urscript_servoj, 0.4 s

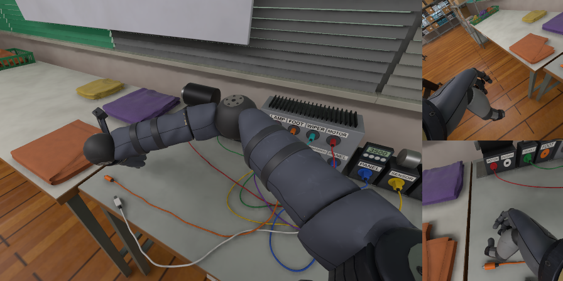R joints 93 11 -105 80 -125 84 -4, 679 -41 857, 62 31 -72, 13 -95 -29, 13, tips 17 27 107, 17 67 108, 6 44 75, -10 40 66, -21 39 60. L joints 112 87 -71 119 -91 92 -123, 430 381 1091, 9 -24 -97, -94 -34 -1, 51, tips 15 -2 124, 15 -92 125, 6 -43 74, -10 -40 66, -21 -39 59. Torso joints 575. Base. Head -31 38. Camera 124 -44 1300, 68 -41 -62, -51 -86 0
servoj([1.6279, 0.1994, -1.8328, 1.3897, -2.1868, 1.4665, -0.0684]) # right
rq_move(220) # right
set_thumb([0.017, 0.027, 0.107]) # right
set_index([0.017, 0.067, 0.108]) # right
set_middle([0.006, 0.044, 0.075]) # right
set_ring([-0.010, 0.040, 0.066]) # right
set_little([-0.021, 0.039, 0.060]) # right
servoj([1.9467, 1.5137, -1.2380, 2.0790, -1.5931, 1.6008, -2.1482]) # left
rq_move(120) # left
set_thumb([0.015, -0.002, 0.124]) # left
set_index([0.015, -0.092, 0.125]) # left
set_middle([0.006, -0.043, 0.074]) # left
set_ring([-0.010, -0.040, 0.066]) # left
set_little([-0.021, -0.039, 0.059]) # left
set_torso([0.575])
set_base([0.000, 0.000, 0.0000])
set_head([-0.5408, 0.6625])

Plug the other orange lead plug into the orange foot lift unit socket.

servoj([1.6386, 0.0704, -1.8976, 1.3377, -2.1986, 1.4606, -0.2797]) # right
set_little([-0.021, 0.039, 0.059]) # right
set_thumb([0.016, -0.001, 0.124]) # left
set_index([0.015, -0.091, 0.125]) # left
set_middle([0.006, -0.043, 0.075]) # left
set_little([-0.021, -0.039, 0.060]) # left
set_base([0.000, 0.000, -0.0001])
